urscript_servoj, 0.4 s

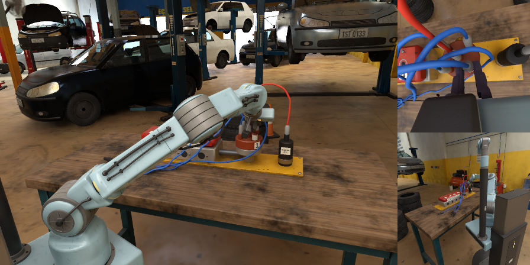R joints 55 55 70 74 -47 47 -34, 734 -162 190, 64 31 -70, 42 -91 -1, 16. Torso joints 483. Base. Camera -201 -666 529, 72 61 -33, 63 -78 -5
servoj([0.9534, 0.9599, 1.2264, 1.2986, -0.8176, 0.8130, -0.5952])
rq_move(198)
set_torso([0.483])
set_base([0.000, 0.000, 0.0000])

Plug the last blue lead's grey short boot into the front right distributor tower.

servoj([0.9609, 0.9745, 1.2243, 1.3216, -0.8135, 0.7742, -0.5833])
rq_move(255)
set_base([0.000, 0.000, -0.0002])
